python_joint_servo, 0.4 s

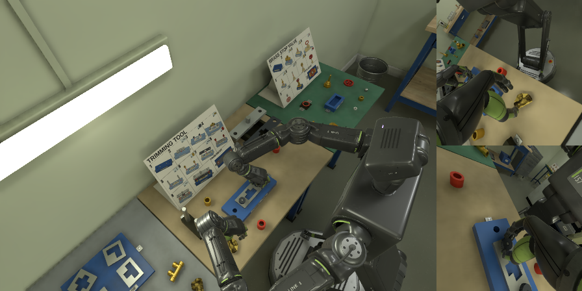R joints 85 -8 -96 53 109 -116 -148, 424 26 60, -2 0 -100, -83 -56 2, 26, tips 15 26 124, 24 66 125, 7 67 126, -10 40 66, -22 39 59. L joints 99 70 -105 104 120 -83 -92, 370 309 91, 8 12 -99, 53 84 14, 43, tips 15 -18 124, 24 -75 125, 6 -76 125, -10 -40 66, -21 -39 59. Torso joints 442. Base. Camera 167 585 1143, 39 -47 -79, -81 -58 -6
right.servo_j([1.488, -0.148, -1.680, 0.933, 1.897, -2.016, -2.591])
right.gripper.move(0.026)
right.move_thumb(0.015, 0.026, 0.124)
right.move_index(0.024, 0.066, 0.125)
right.move_middle(0.007, 0.067, 0.126)
right.move_ring(-0.010, 0.040, 0.066)
right.move_little(-0.022, 0.039, 0.059)
left.servo_j([1.726, 1.216, -1.827, 1.822, 2.100, -1.442, -1.606])
left.gripper.move(0.043)
left.move_thumb(0.015, -0.018, 0.124)
left.move_index(0.024, -0.075, 0.125)
left.move_middle(0.006, -0.076, 0.125)
left.move_ring(-0.010, -0.040, 0.066)
left.move_little(-0.021, -0.039, 0.059)
torso.move(0.442)
base.move(0.000, 0.000, 0.000)

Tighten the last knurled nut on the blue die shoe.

right.servo_j([1.444, 0.042, -1.584, 1.045, 2.071, -1.751, -1.951])
right.gripper.move(0.007)
right.move_thumb(0.018, 0.054, 0.115)
right.move_index(0.022, 0.052, 0.121)
right.move_middle(0.006, 0.052, 0.120)
right.move_ring(-0.010, 0.040, 0.063)
right.move_little(-0.021, 0.039, 0.057)
left.move_thumb(0.015, -0.017, 0.124)
left.move_index(0.023, -0.076, 0.125)
